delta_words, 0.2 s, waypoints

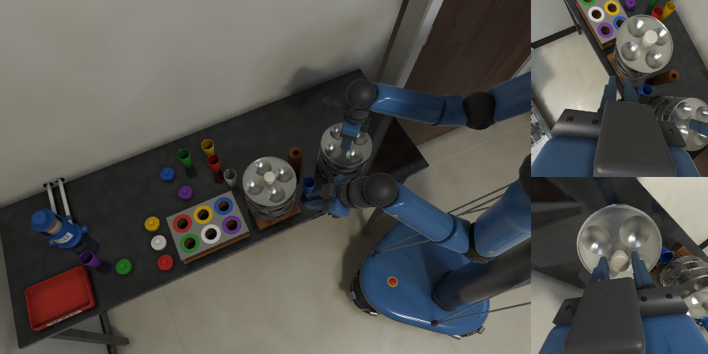R 223 1052 625, 0 100 0, -33 0 -94, 42. L 96 989 395, -62 76 19, 25 -4 97, 14. Base. Camera 1234, -3 90 43, 100 3 0

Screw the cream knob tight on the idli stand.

R right 0 tipaway 0 close 40 L tipaway 0 B500500500
